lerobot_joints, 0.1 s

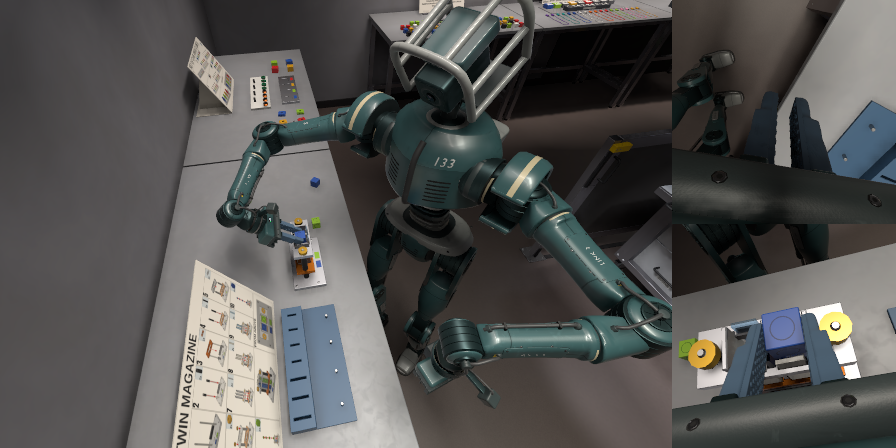R joints 68 54 -79 90 -54 101 -108, 356 -219 174, -65 45 -62, 58 82 0, 29. L joints 84 65 -89 111 85 -88 -64, 422 302 172, 0 2 -100, 94 -34 -1, 12. Torso joints 497. Base. Camera 719 309 919, -47 -48 -74, -70 72 -1
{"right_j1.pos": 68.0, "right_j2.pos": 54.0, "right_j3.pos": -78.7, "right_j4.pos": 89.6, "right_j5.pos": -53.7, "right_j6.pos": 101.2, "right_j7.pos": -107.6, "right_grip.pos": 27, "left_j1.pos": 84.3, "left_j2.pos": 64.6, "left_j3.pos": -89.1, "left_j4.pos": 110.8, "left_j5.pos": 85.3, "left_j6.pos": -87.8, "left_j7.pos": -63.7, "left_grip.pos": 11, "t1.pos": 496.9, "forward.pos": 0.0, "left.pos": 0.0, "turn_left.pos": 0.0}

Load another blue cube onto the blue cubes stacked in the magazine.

{"right_j1.pos": 68.0, "right_j2.pos": 54.0, "right_j3.pos": -78.6, "right_j4.pos": 89.6, "right_j5.pos": -53.7, "right_j6.pos": 101.2, "right_j7.pos": -107.6, "right_grip.pos": 21, "left_j1.pos": 84.3, "left_j2.pos": 64.6, "left_j3.pos": -89.1, "left_j4.pos": 110.8, "left_j5.pos": 85.3, "left_j6.pos": -87.8, "left_j7.pos": -63.7, "left_grip.pos": 11, "t1.pos": 496.9, "forward.pos": 0.0, "left.pos": 0.0, "turn_left.pos": 0.0}
